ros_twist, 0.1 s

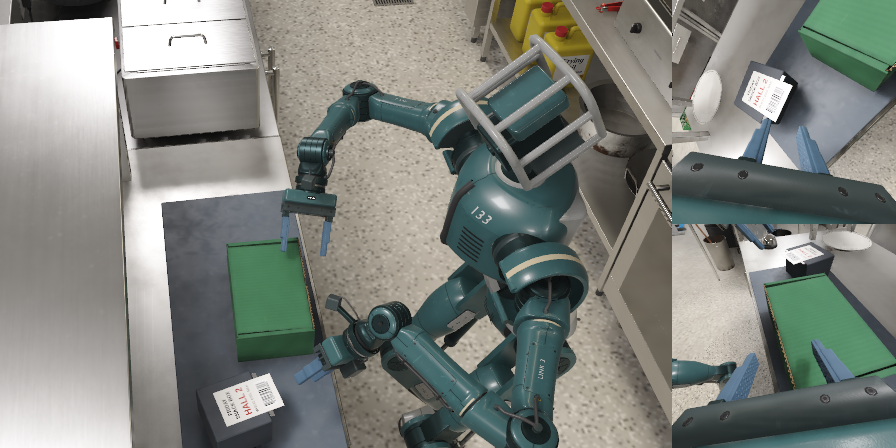R 441 -70 125, 24 75 -62, 97 -17 17, 74. L 490 254 146, 65 -6 -76, -72 -38 -58, 36. Base. Camera 695 1098 1525, -18 -65 -74, -98 21 5

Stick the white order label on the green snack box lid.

right_twist: {linear: {x: 0.000, y: 0.000, z: 0.000}, angular: {x: 0.00, y: 0.00, z: 0.00}}
right_gripper: {position: 0.074}
left_twist: {linear: {x: 0.064, y: -0.047, z: -0.035}, angular: {x: 0.67, y: -0.21, z: -0.03}}
left_gripper: {position: 0.036}
cmd_vel: {linear: {x: 0.000, y: 0.000}, angular: {z: 0.00}}
